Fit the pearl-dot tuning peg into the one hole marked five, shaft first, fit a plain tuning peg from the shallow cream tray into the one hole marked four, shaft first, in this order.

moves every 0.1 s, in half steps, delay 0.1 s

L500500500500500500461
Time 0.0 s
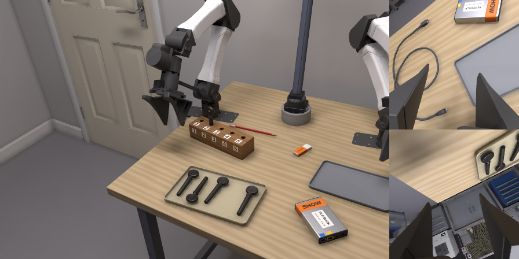C533 R464667518476575439574473438075 L603667449455570444472548583075

R494496506500504500500 L494498503499504499500
R484492513500510500500 L487496510496512496500
R469486528499518501500 L473494521490524490500
R449482545499530501500 L457492533485538484500
R431478564500542500500 L442490543478552480500
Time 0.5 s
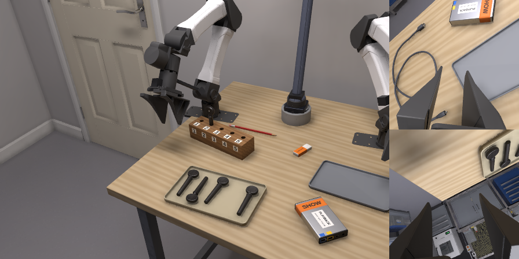C533 R461666521472575441569473433075 L600667451452570446480551584036

R419478577501550499500 L429490550472564477500
R417478581501552499500 L420490556468572476500
R421480577500550500500 L415492558468574476500
R437482562499542499500 L412492558465574478500
R454488545499530499500 L412494558465574481500
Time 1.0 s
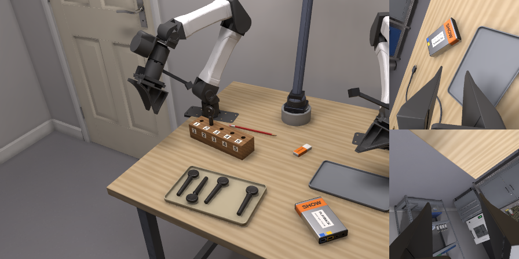C533 R444661536453575455542474413075 L584666463440569459529566569036

R474492528500518497500 L414494561463574483500
L416494563463574483500
L417494564463574485500
R499498501500502500500 L414496564462572487500
L414496564460574491500
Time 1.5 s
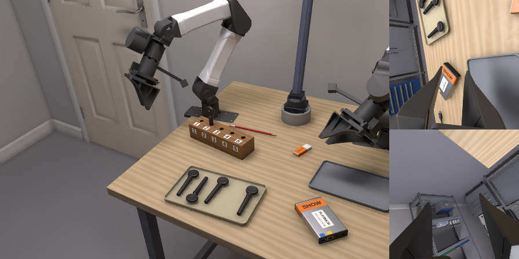C533 R440660541449576459533473409075 L566665476431568477564573524036

L414494564459574492500
L416492563459574495500
L416494563459574498500
L414494564459574501500
L413492566460574502500
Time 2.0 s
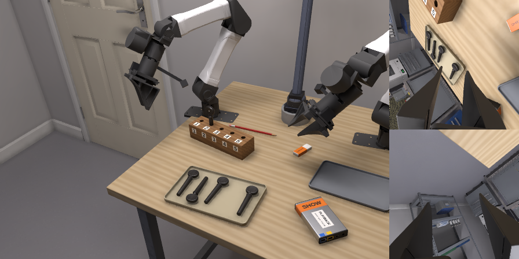C533 R440660541449576460532473409075 L549664490426568497564568466036

L416492568460574502500
L419494568460574505500
L419496568460576508500
L417498570462576509500
L416498568462576512500
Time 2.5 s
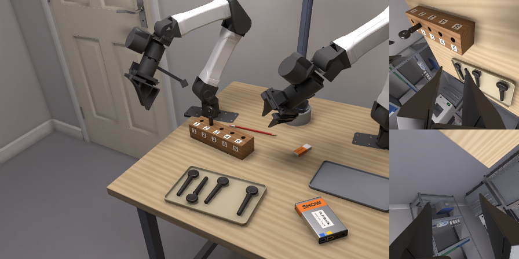C533 R440660541449576460532473409075 L532663504429568517531553421036

L416500568463574514500
L417500567463574517500
L417500567464576518500
L419498568466576519500
L420496567467576521500
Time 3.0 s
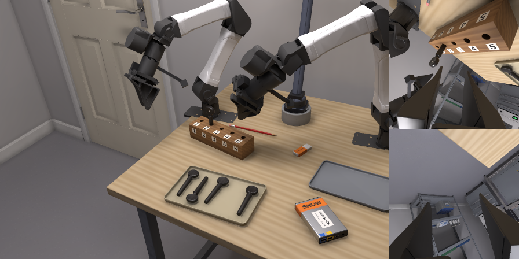C533 R440660541449576460532473409075 L514662517436567536477528407036

L426496564471572522500
L431498559474566522500
L447500546479552518500
L461502535484538513500
L477502522491524508500
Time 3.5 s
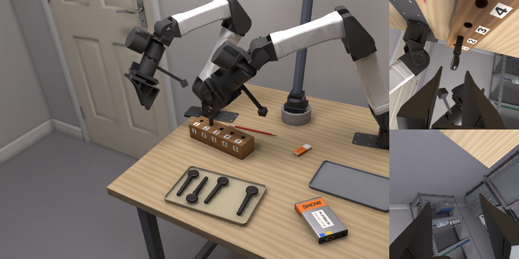C533 R440660541449576460532473409075 L500661529446567551434504425036

hold
hold
hold
L493508507500500500500
L484518510499498501500
L476526515497496503500
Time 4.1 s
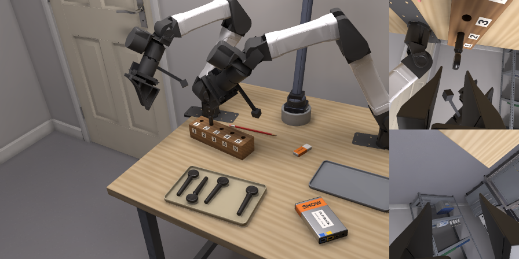C533 R440660541449576460532473409075 L498661531447567553429500429036

L470532518496494501500
L474534520
L476534518
L481526515
L484518513
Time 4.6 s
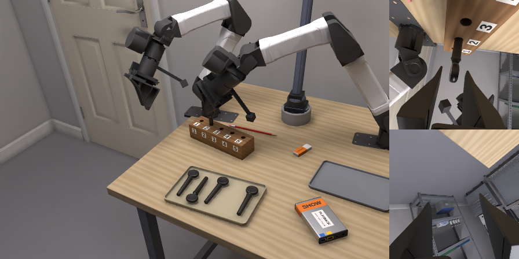C533 R440660541449576460532473409075 L493667534446568550431498427036

L490510507
hold
hold
hold
L494502503500500500464
hold
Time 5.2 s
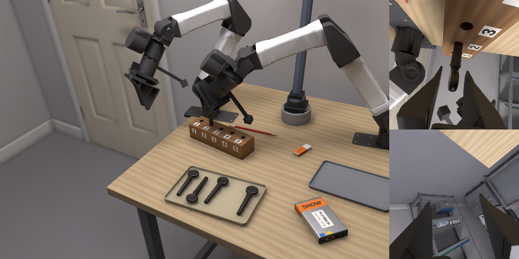C533 R440660541449576460532473409075 L491669535446568550431498427036

hold
hold
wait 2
L500496500
L503486500
L503474500
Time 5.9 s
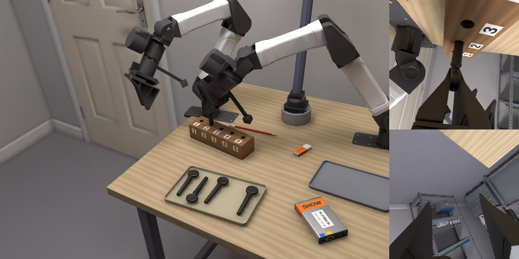C533 R440660541449576460532473409075 L491669536446567550431499427009

L503462500
L503450500500498497500
L503442503
L503442503
L501456501
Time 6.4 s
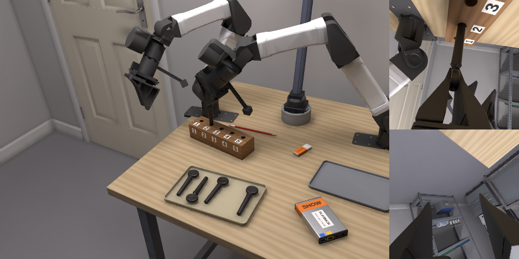C533 R440660541449576460532473409075 L491660536446568550432499427009

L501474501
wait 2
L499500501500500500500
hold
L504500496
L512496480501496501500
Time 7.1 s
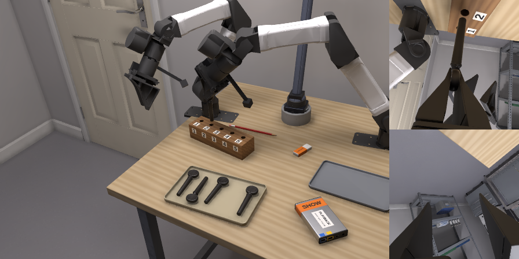C533 R440660541449576460532473409075 L492655535446568550432499427009

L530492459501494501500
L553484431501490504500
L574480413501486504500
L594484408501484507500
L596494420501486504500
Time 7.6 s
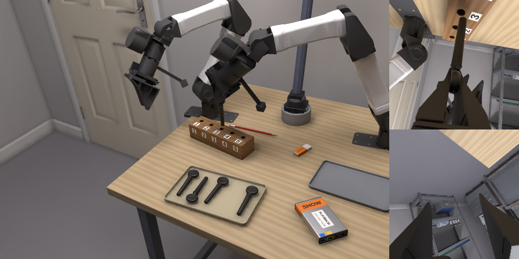C533 R440660541449576460532473409075 L501655523442568546437499422009

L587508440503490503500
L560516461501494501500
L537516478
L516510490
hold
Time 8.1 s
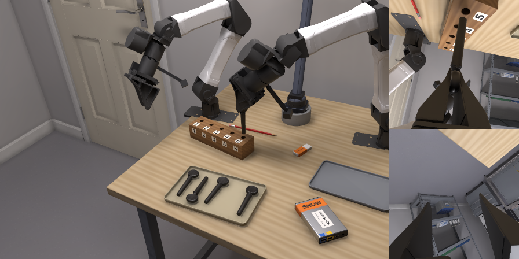C533 R440660541449576460532473409075 L515657513439567543442499418009

hold
hold
L496500499503500503500
L493510499
L493512499503500503500
L493510499503500503500
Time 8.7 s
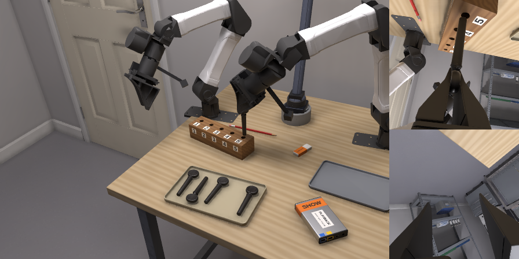C533 R440660541449576460532473409075 L515659512439566543442500418009

hold
L497506500
hold
hold
L500512503
L499516507499502499500
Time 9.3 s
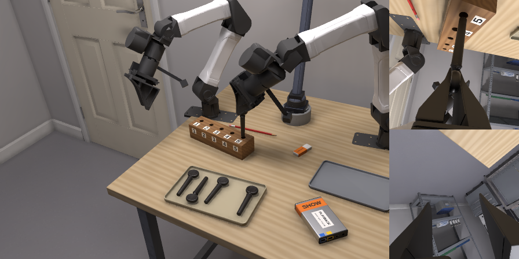C533 R440660541449576460532473409075 L514659512438565543442499418009

L499520504
L499520504
L499520504
L497518503500500500500
L496514501
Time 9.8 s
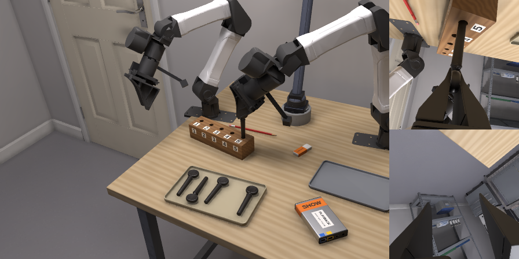C533 R440660541449576460532473409075 L514663513439566543442499419009

hold
hold
hold
L500514503
L500524503
L500532503
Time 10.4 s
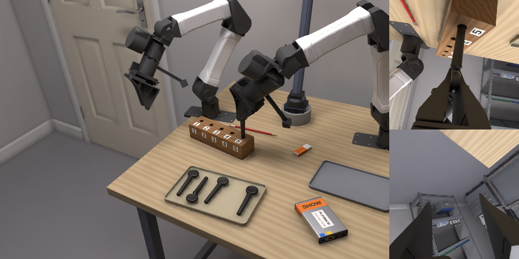C533 R440660541449576460532473409075 L514665513439566543442499419009

L500534503
L500532503
L499528501
L499522501
L500518503
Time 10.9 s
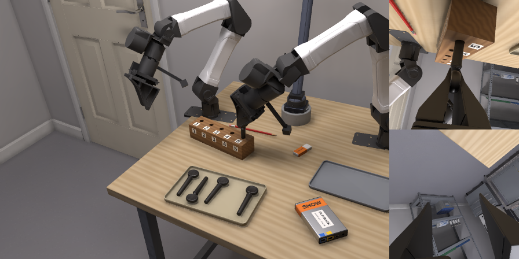C533 R440660541449576460532473409075 L514670513438566543442499419009

hold
hold
hold
L500500500500500500500
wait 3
L500500500500500500523
hold
L500502503
hold
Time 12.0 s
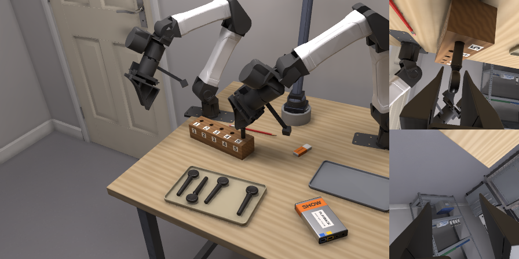C533 R440660541449576460532473409075 L514670513438566543442499418032

L501498499
L504490493
L510478490
L516458485
L520438480500500503500
L523424480
L524424482
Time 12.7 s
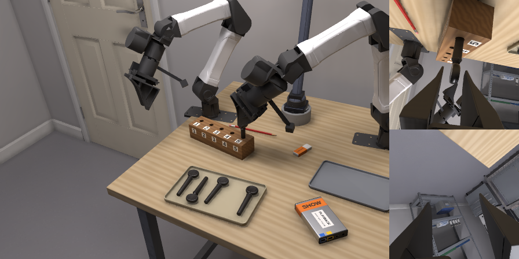C533 R440660541449576460532473409075 L517666511439566543442500418032

L521438488
L517458492
hold
hold
hold
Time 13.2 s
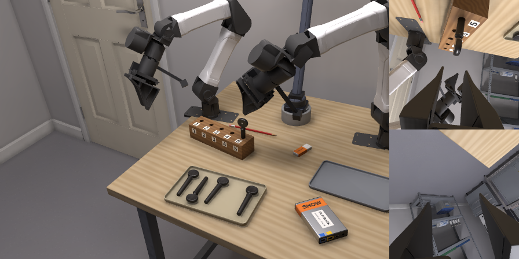C533 R440660541449576460532473409075 L521655508438566543442499418032

R513502493501498499469 L507494487500496500500
R527504482503492500500 L516496473500490500500
R549498461504484501500 L529496449500484500500
R566492441506476503500 L542496428500476497500
R583488422508470500500 L553492409500470497500
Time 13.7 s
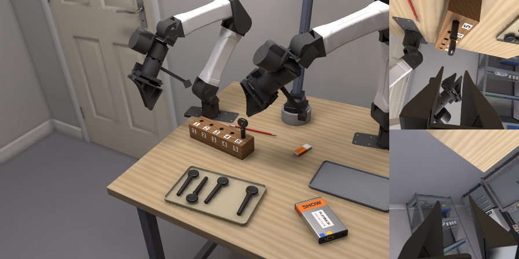C533 R445660536451576458538475411044 L524655503436566539447499415032

R594484413511466500500 L562488397501464499500
R600470405511464503500 L568486389500462500500
R601460404510464504500 L569486388500462500500
R601454404508464506500 L566484385500464500500
R603452408508464509500 L566482382501462501500
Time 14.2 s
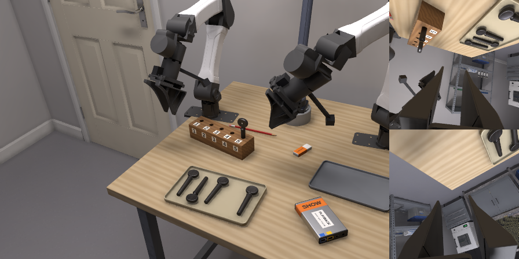C533 R465655517461579452559481422044 L536652480428566521471499404032

R606456408508464509500 L569486379501462501500
R606462408508464509500 L569488382500462500500
R606476402506462509500 L562488392500466500500
R606494399503462511500 L553486406500470500500
R601518404503462511500 L539490428501478501500
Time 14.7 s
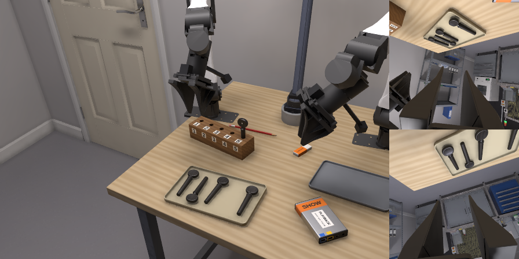C533 R486647496470579446579489440044 L550650455425567500499499400032

R596542409503464511500 L527496451501484501500
R590568418503466509500 L516500473
R584590426503470509500
R580606433501472510500
R574614439501474510500
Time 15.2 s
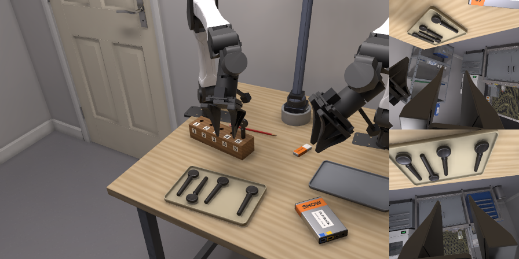C533 R506658478479578441592496461044 L555649447425566493508500400032

R564612448501476507500
R553602454500480506500
R539580468501484504500
R527556479
R516534490501494501500
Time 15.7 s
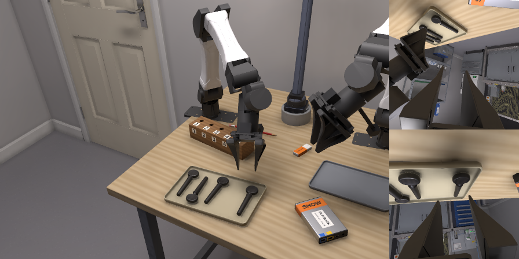C533 R518678468484577438597500475044 L555649447425566493508499400032

hold
hold
hold
R502512490499500499500
R500516480496504499500
R503528475496504499500
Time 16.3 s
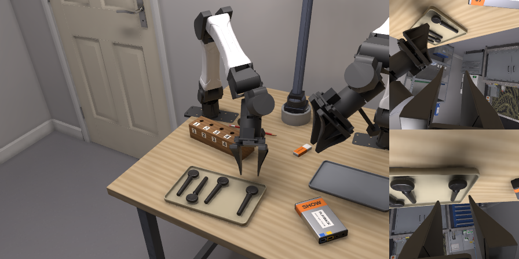C533 R518681467485576437597500476044 L555649447425566493508499400032

R502538473496504499500
R500544477499502499500
R497544486
R496538493
R496530496503500500500
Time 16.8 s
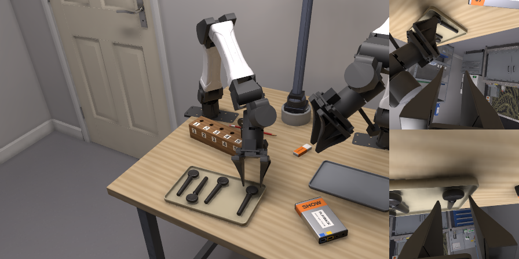C533 R519687462485575436597498475044 L555649447425566493508499400032

R497520497
hold
hold
R499508499500500500460
R499508499500500500460
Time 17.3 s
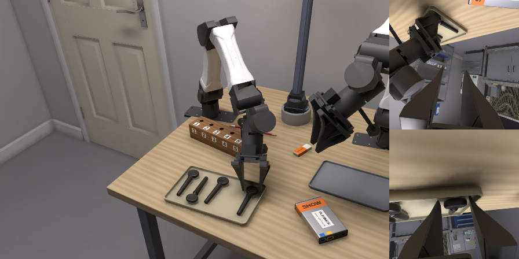C533 R519691462485576436597498474044 L555649447425566493508499400032

R496510499503500500466
R497510500503500500500
R499506501
R497494503
R496480504500500500500
R497462503
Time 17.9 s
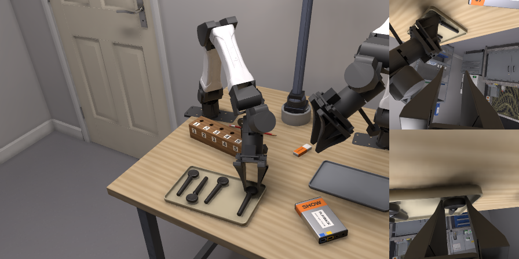C533 R519691461485575436597498474033 L555649447425566493508499400032

R497448500
R500444494
R501452493
R500468494
hold
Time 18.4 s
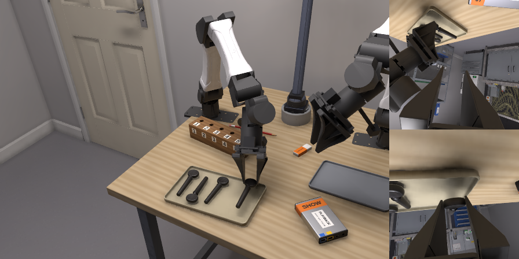C533 R519683462485576437597498475033 L555649447425566493508499400032

hold
hold
R493488510501506493500
R484482527506512483500
R471466545510522470500
R463448562513532456500
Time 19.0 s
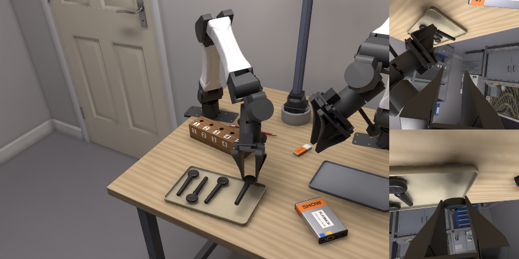C533 R517682464485577438596496472033 L555649447425566493508499400032

R458436575518542446500
R459428584518546441500
R466428592520548438500
R472428594519548437500
R481432595521548435500
